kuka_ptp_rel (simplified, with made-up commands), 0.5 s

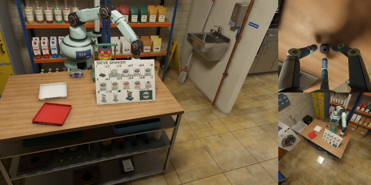R joints -25 59 68 -3 49 -49, 563 267 38, -1 0 -100, 24 97 -1, 46, tips 0 -31 147, 27 16 147, -27 16 146. Torso joints 309. Base. Camera 1791 -581 879, -66 49 -57, 55 83 8

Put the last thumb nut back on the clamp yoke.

PTP_REL {A1 0.02, A2 1.62, A3 -0.56, A4 -0.05, A5 -1.06, A6 0.05}
GRIP(44.8)
SET_thumb({thumb_x 0.0, thumb_y 2.0, thumb_z 0.0})
